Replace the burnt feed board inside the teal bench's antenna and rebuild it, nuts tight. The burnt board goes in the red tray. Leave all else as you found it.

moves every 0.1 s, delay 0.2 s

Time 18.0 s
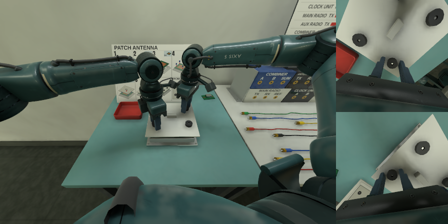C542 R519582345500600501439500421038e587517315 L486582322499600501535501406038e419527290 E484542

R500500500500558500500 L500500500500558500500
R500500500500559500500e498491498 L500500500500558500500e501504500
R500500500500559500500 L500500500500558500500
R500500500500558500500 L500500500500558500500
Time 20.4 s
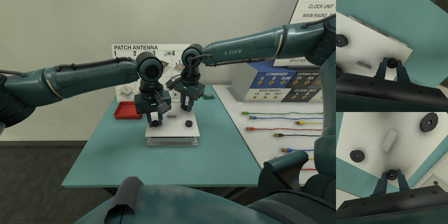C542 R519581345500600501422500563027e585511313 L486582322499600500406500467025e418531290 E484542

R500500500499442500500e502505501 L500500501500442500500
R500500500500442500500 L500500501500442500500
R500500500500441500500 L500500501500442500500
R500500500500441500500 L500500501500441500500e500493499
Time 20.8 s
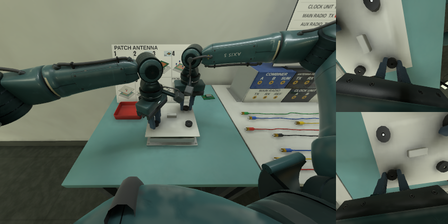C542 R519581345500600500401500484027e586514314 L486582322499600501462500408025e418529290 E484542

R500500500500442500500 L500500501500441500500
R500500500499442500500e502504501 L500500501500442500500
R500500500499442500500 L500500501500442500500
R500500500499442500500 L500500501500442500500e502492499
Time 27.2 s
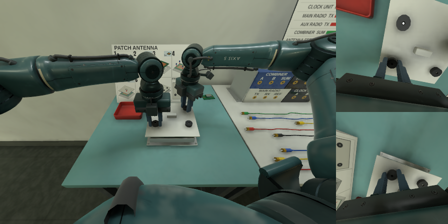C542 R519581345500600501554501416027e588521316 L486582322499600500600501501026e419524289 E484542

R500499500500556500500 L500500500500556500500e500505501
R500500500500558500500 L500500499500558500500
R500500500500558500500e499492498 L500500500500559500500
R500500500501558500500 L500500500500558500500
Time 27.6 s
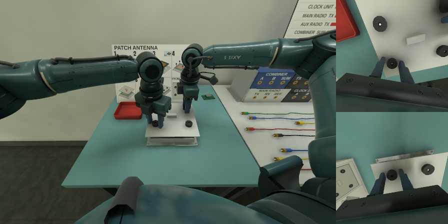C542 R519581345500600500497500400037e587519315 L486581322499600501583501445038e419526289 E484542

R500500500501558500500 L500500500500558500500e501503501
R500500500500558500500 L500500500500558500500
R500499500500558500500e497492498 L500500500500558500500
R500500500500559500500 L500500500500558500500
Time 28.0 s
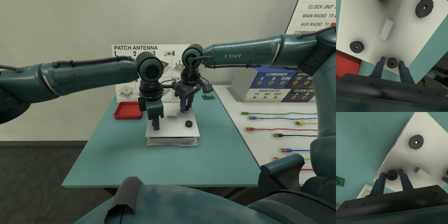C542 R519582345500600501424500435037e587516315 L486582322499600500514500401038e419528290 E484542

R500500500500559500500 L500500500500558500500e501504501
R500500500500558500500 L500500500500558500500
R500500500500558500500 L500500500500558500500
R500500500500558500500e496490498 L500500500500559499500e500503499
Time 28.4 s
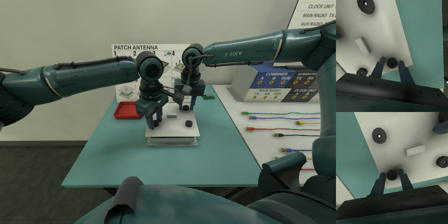C542 R519581345500600500401500514037e586513314 L486581322499600500436499423038e419530290 E484542

R500500500500558499500 L500500500500559499500
R500500500500558499500 L500500500501558500500
R500500500500558500500 L500500500501558500500
R500500500500554500500e496490496 L500500500500554500500e500502501
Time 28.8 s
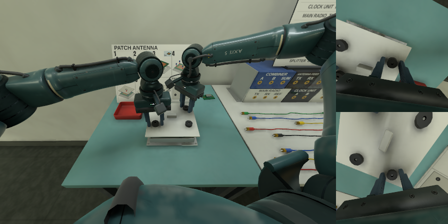C542 R519581345500600501444499583037e585510313 L486581322499600500400499497038e419532290 E484542

R500500500500535500500 L500500500500535500500
R500500500500514500500 L500500500
R500500500
L500500500500500500500
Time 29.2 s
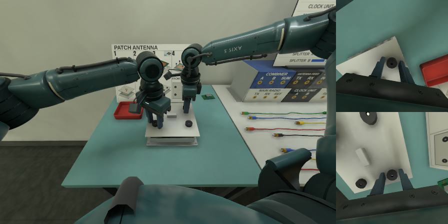C542 R519581345500600500512500599037e583506312 L486581322499600501422499563038e419533291 E484542

hold
hold
R500500500500495500483 L500500500500495500483
R500500500500487500500 L500500500500487500500
R500500500500470500500 L500500500500469500500
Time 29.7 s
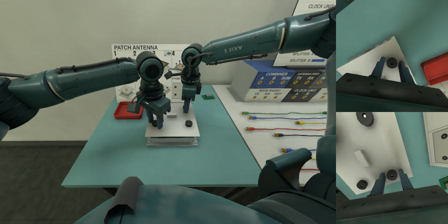C542 R519581345500600500514500599037e583506312 L486581322499600501424499564038e419533291 E484542

R500500500500453500500 L500500500500453500500e501495500
R500500500500444500500 L500500500500444500500
R500500500500442500500 L500500500500442500493
R500500500499441500500e503508502 L500500500500441500504
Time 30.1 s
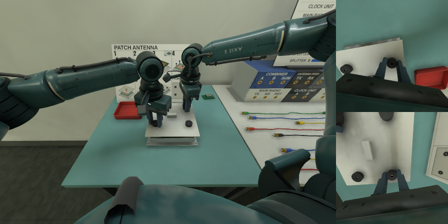C542 R519581345500600501474499597025e584508312 L486581322499600501404499529027e419532290 E484542

R500500500499441500500 L500500500500442500500e500493499
R500500500500442500500 L500500500500442500500
R500500500500442500500 L500500500500442500500
R500500500499442500500 L500500500500441500500
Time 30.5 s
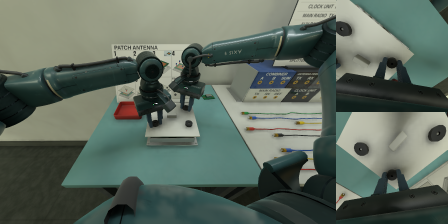C542 R519581345500600501411500545025e585512314 L486581322499600501415499448027e419531290 E484542

R500500500499442500500e502506501 L500500500500441500500e500494500
R500500500500442500500 L501500500500442500500
R500500500500441500500 L501500500500442500500
R500500500499441500500e502505501 L501500500500442500500e500494499
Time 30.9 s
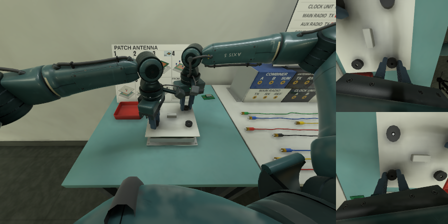C542 R519581345500600501407500464025e586515314 L485581322499600501482500402027e419529290 E484542

R500500500499442500500 L500500500500442500500
R500500500499442500500 L500500500500442500500
R500500500499442500500 L500500501500442500500e502492499
R500500500499442500500 L500500501500442500500
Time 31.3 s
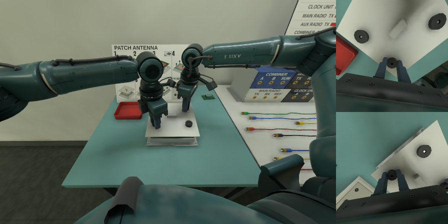C542 R519581345500600501465501406025e587518315 L486581322499600501561501421027e419527290 E484542

R500500500499446500500e502503500 L500500501500445500500
R500500500499465500500 L500500501500464500500
R500500500499486500500
hold
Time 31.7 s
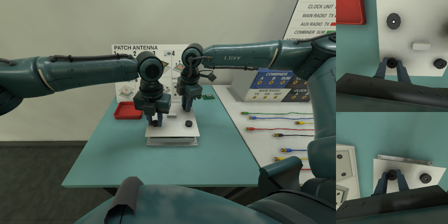C542 R519581345500600501545501411025e588520316 L486581322499600500600501491027e419524289 E484542

hold
R500500500500505500513 L500500501500505500511
R500500500500513500500 L500500501501513500500
R500500500499530500500 L500500500500531500500
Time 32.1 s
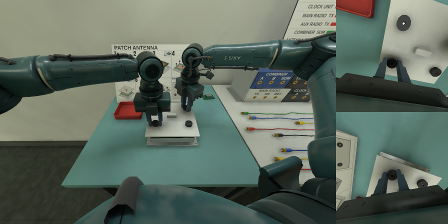C542 R519581345500600501555501417025e588520316 L486581322499600500600501503027e419523289 E484542

R500500500499547500500 L500500500500548500500e500504501
R500500500500556500500 L500500500500556500500
R500500500501558500500e498491498 L500500500500558500500
R500500500500559500500 L500501500500558500500
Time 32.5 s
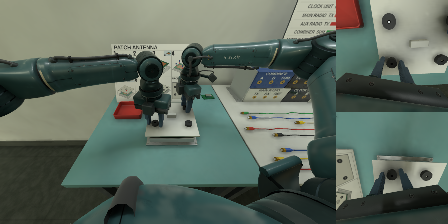C542 R519581345500600500518500402038e588520315 L486581322499600501593501463038e419525289 E484542

R500500500500559500500 L500500500500558500500e500505501
R500500500500558500500 L500500500500558500500
R500500499500558500500 L500500500500558500500
R500500500500558500500e497492498 L500501500500558500500e500504500
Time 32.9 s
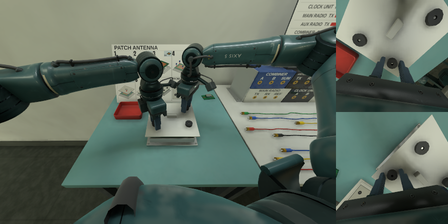C542 R519581345500600500438500421038e587517315 L486581322499600500535501406038e419528290 E484542

R500500500500558499500 L500500500501559500500
R500500500500558499500 L500499500501559500500
R500500500500558500500 L500500500500558500500e501503501
R500500500500558500500 L500500500500558500500
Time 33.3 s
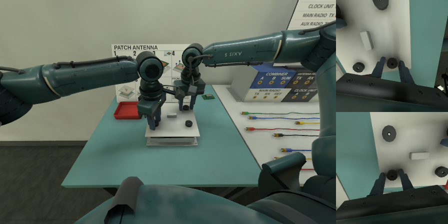C542 R519581345500600500400500493038e586514314 L486581322499600501453500412038e419529290 E484542

R500500500500558500500 L500500500500558500500
R500500500500558500500e496489497 L500500500500558500500
R500500500500558500500 L500500500500558500500
R500499500500558499500 L500500499500558500500e500501500
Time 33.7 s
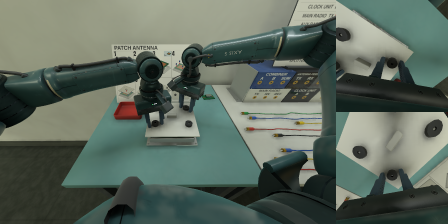C542 R519581345500600500428500570038e585511313 L486581322499600501403499476038e419532290 E484542

R500500500500555499500 L500500500500554500500
R500500500500535500500 L500500500500535500500
R500500500500514500500 L500500500500514500500
L500500500
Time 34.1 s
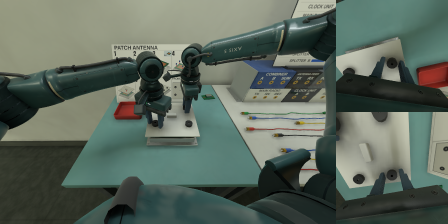C542 R519581345500600500502500600038e583507312 L486581322499600501416499554038e419533291 E484542

hold
R500500500500498500482 L500500500500499500483
R500500500500494500500 L500500500500495500500
R500500500500488500500 L500500500500487500500
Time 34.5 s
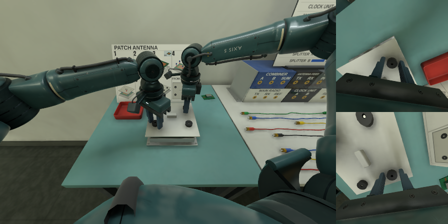C542 R519581345500600500515500599038e583506312 L486581322499600501424499564038e419533291 E484542

R500500500500470500500 L500500500500470500500
R500500500500453500500 L500500500500453500500e499495499
R500500500500444501500 L500500500500444500493
R500500500500442501500e504507502 L500500500500442500504
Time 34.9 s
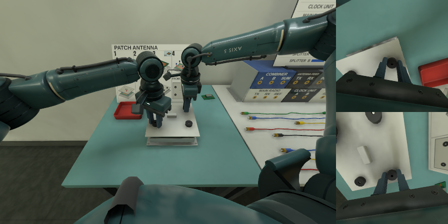C542 R519581345500600500493500600026e584508312 L486581322499600500412499547027e419533291 E484542

R500500500500441500500 L500500500500441500500
R500500500500442500500 L500500500500441500500
R500500500500442500500 L500500500500442500500e499496499
R500500500500442500500 L500500500500442500500
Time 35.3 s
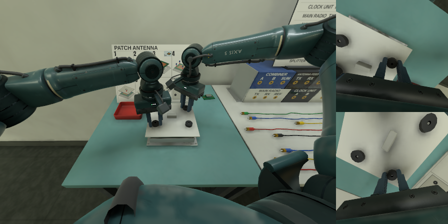C542 R519581345500600500422500563026e585511313 L486582322499600501406499467027e419532290 E484542

R500500500500441500500e502506501 L500500500500442500500
R500500500500442500500 L500500500500442500500e500493499
R500500500500442500500 L500500500500442500500
R500500500499442500500 L500500500500441500500
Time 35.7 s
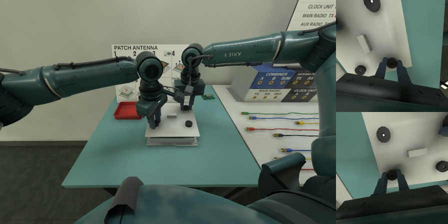C542 R519581345500600501401500484026e586515314 L486581322499600501462500408027e418530290 E484542

R500500500499441500500 L500500500500441500500e501494499
R500500500500441501500e502504500 L500500500500442500500
R500500500500442501500 L500500500500442500500
R500500500500442500500 L500500500500442500500
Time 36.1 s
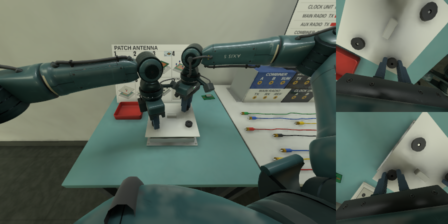C542 R519581345500600500446501416026e587518315 L486581322499600501544501410027e419527290 E484542

R500500500500442500500 L500500500500442500500e501493499
R500500500500446500500 L500500500500445500500
R500500500500465500500 L500500500500465500500
R500500500500486500500 L500500500500486500500
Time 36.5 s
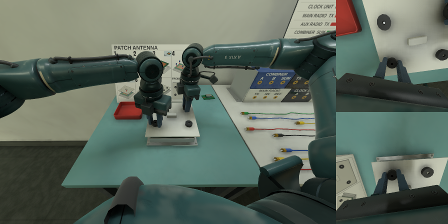C542 R519581345500600501527501404025e588520315 L486581322499600501596501472027e419525289 E484542

hold
hold
R500500500500505500513 L500500500500505500511
R500500500500513500500 L500500500500513500500
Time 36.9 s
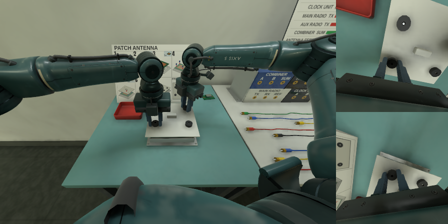C542 R519581345500600501555501417025e588521316 L486581322499600501600501504027e419524289 E484542

R500500500500530500500e498495499 L500500500500531500500e500502500
R500500500500547500500 L500500500500548500500
R500500500500556500500 L500500500500556500500
R500500500500558500500e498493499 L500500501500558500500e499506501
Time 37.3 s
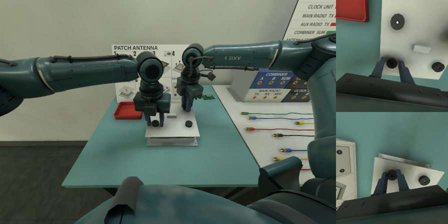C542 R519581345500600501537501407025e588520315 L486581322499600501598501482038e419524289 E484542

R500500500500559500500 L500500500500558500500
R500500500500559500500 L500500500500558500500
R500500500500558500500 L500500500500558500500e500505501
R500500500500558500500 L500500500500558500500
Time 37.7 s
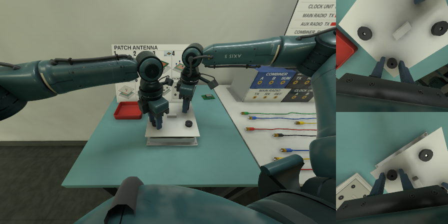C542 R519581345500600501457501410038e587517315 L486581322499600501553501416038e419527290 E484542

R500500500500558500500e497491498 L500500500500558500500
R500500500500558499500 L500501500500558500500
R500500500500558499500 L500500500501558500500e499503500
R500500500500558500500 L500500499500559500500
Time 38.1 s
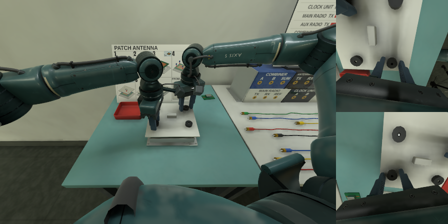C542 R519581345500600500404500472038e587515314 L486581322499600500473500404038e418530290 E484542

R500500500500558500500 L500500500500559500500
R500500500500558500500e497490497 L500500500500558500500e500503500
R500500500500558500500 L500500500500558500500
R500500500500558500500 L500500500500558500500
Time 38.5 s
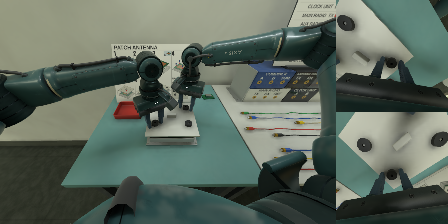C542 R519581345500600500415500553038e586512314 L486581322499600500410499456038e419532290 E484542

R500500500500558500500 L500500500500558500500e499504500
R500500500500555499500 L500500500500554500500
R500500499500535499500 L500500500500535500500
R500500500500514500500 L500500500500514499500
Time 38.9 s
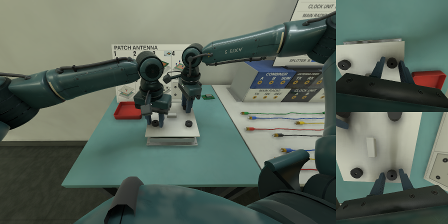C542 R519581345500600500483500598038e584508312 L486581322499600500407499538038e419533290 E484542

hold
L500500500
R500500500500498500482 L500500500500499500483
R500500500500495500500 L500500500500495500500
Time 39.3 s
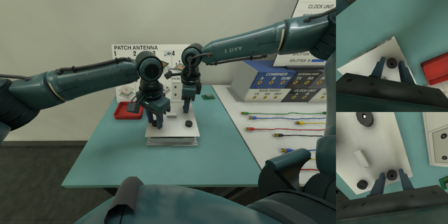C542 R519581345500600500515500599038e584507312 L485581322499600500424499565038e418534291 E484542

R500500500500488500500 L500500500500487500500
R500500500500470500500 L500500500500469501500e501496500
R500500500500452500500 L500500500500453501500
R500500500500443500500e503507502 L500500500500444500493e500494499
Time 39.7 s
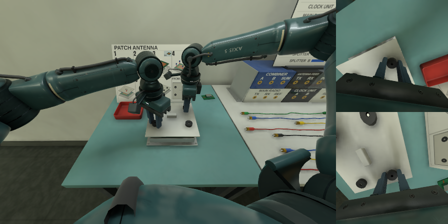C542 R519581345500600500506500600027e584507312 L486581322499600500418499558027e418534291 E484542

R500500500500442500500 L500500500500442500504
R500500500500442500500 L500500500500442500500
R501500500500442500500 L500500500500442500500e499495499
R500500500500442500500 L500500500500442500500
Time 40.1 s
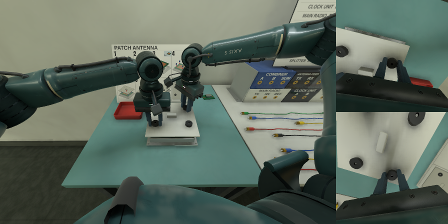C542 R519581345500600501437500577027e585510313 L486581322499600500401499487027e419532290 E484542

R500500500500442500500e502505501 L500500500500441500500
R500500500499442500500 L500500500500441500500
R500500500499442500500 L500500500500442500500e500494499
R500500500500441500500 L500500500500442500500
